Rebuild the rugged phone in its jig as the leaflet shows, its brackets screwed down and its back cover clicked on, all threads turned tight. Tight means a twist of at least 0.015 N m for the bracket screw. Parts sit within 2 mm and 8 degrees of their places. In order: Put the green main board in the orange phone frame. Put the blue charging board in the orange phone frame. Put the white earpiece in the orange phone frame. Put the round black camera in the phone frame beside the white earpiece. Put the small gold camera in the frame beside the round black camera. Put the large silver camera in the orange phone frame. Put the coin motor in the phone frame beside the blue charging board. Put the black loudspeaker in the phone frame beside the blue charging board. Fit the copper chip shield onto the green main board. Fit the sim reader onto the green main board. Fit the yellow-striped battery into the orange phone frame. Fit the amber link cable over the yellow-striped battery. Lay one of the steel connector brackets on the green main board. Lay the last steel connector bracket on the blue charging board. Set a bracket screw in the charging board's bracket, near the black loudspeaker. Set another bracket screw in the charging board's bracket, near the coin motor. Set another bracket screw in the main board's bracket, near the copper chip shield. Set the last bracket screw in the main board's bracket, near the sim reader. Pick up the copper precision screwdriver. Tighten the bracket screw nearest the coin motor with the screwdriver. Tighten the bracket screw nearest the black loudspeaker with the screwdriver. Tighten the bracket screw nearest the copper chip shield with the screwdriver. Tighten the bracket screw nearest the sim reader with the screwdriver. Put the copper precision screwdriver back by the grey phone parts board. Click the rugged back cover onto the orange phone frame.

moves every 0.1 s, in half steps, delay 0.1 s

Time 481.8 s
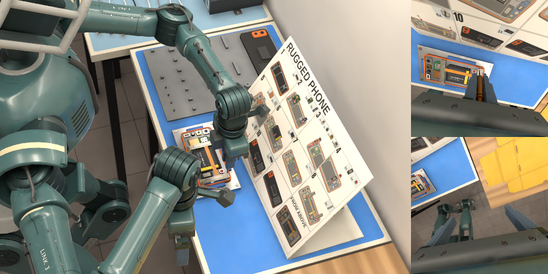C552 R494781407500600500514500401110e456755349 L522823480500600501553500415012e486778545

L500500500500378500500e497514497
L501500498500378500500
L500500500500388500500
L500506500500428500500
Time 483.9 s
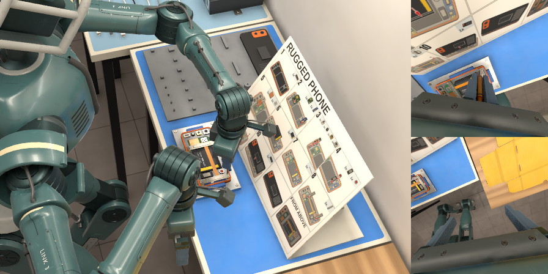C552 R494781407500600500514500401110e456755349 L522823480501600501457501410012e487774546

L500506500500626500500
L500506500500624500500
L500506500500624500500e501488503
L500506500500616500500
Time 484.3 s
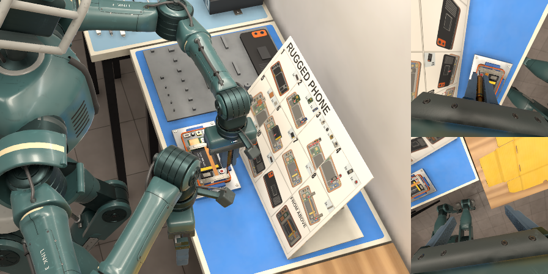C552 R494781407500600500514500401110e456755349 L522823480501600501401501489012e488771546

L500506500500590500500
L500506500499562502500
L500506500499548502500
L500504500500544500500
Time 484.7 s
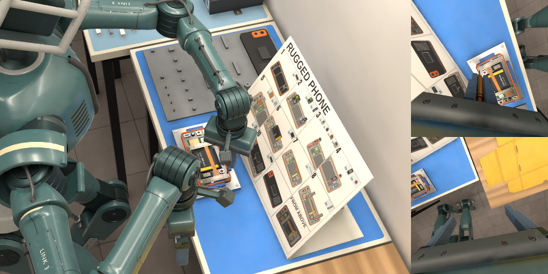C552 R494781407500600500514500401110e456755349 L522824480501600500409501542012e488770546

L500504500500542500500
L500504500500548500500
L500504500500574500500e502490501
L500504500500604500500
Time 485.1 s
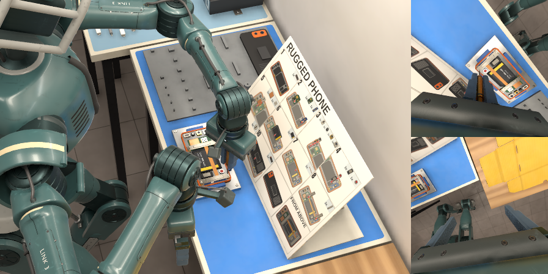C552 R494781407500600500514500401110e456755349 L522824480501600500432500573012e488769547

L500502500500620500500
L500502500500622500500
L500500500500500500500
hold
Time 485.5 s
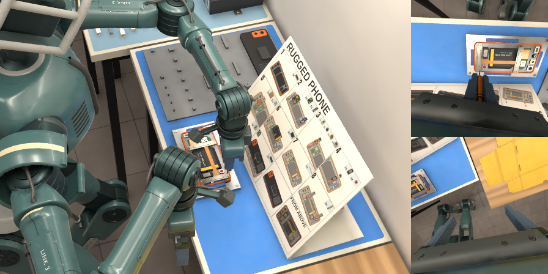C552 R494781407500600500514500401110e456755350 L522824480501600500499500600012e488768547

hold
hold
hold
L500500500500504500500
L500502500500516500500
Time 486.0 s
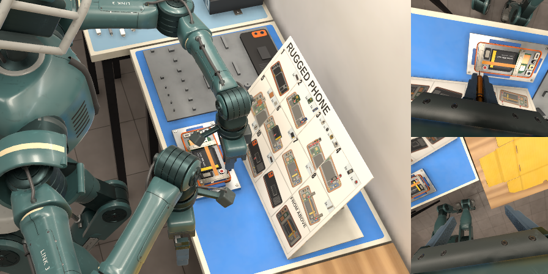C552 R494781407500600500514500401110e456755350 L522824480501600501478500598012e488769546

L500502500500528500500
L500502500500522500500
hold
hold
